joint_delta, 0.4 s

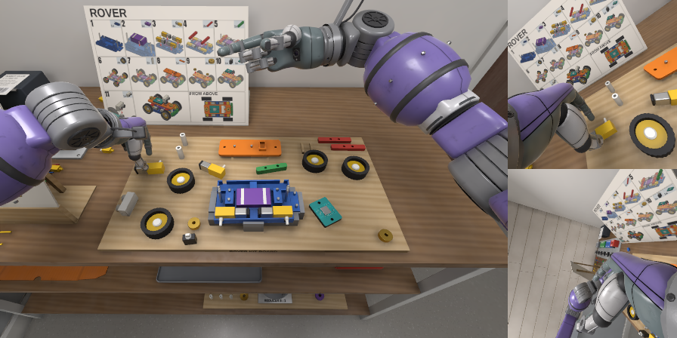R joints 97 25 -53 63 142 -76 37, 542 14 1102, -71 67 20, 59 73 -35, 52, tips 15 1 124, 15 92 125, 7 44 75, -10 41 66. L joints 81 59 -57 114 41 -74 56, 542 246 861, 0 0 -100, -100 -8 0, 17, tips 15 -24 124, 15 -69 125, 6 -43 74, -10 -40 66. Torso joints 380. Base. Head 0 50. Camera 179 0 1255, 64 0 -77, 0 -100 0

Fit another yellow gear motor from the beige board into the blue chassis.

R500500500500500500500499t500500500i500499500m500500500r500500499 L470493491482469531507493t500496500i501506500m500500500r500500500
